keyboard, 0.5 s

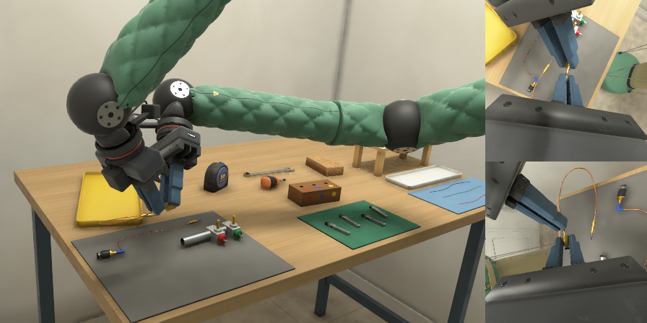R -101 333 779, 7 70 -71, -62 59 52, 14. L -123 328 746, 32 87 38, 77 -1 -64, 5. Camera 1254, 2 31 95, 100 -7 0

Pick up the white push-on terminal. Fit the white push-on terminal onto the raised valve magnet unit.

R> w1 x14 L> d9 r1 w10 x5
